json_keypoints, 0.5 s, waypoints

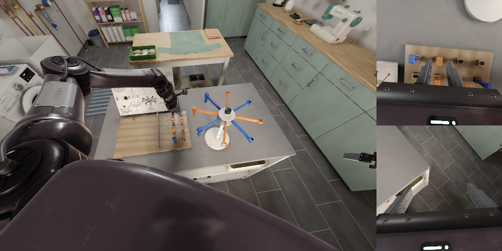R 431 -466 1224, 51 -23 -83, -12 -97 20, 110. L 556 251 990, 17 -29 -94, -87 -50 0, 29. Base. Head 22 57. Camera 120 25 1610, 50 20 -84, 37 -93 0
{"right": {"points": [369.3, -438.0, 1323.5, 438.2, -402.3, 1211.2, 423.0, -528.8, 1236.8]}, "left": {"points": [535.7, 285.6, 1103.3, 535.0, 238.9, 990.1, 577.3, 263.2, 990.3]}, "base": [0.0, 0.0, 0.000], "head": [0.378, 0.998]}

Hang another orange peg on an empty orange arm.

{"right": {"points": [369.4, -438.1, 1323.4, 438.3, -402.5, 1211.1, 423.1, -529.0, 1236.8]}, "left": {"points": [535.4, 285.5, 1058.5, 534.9, 238.0, 945.6, 577.2, 262.4, 945.7]}, "head": [0.381, 0.999]}
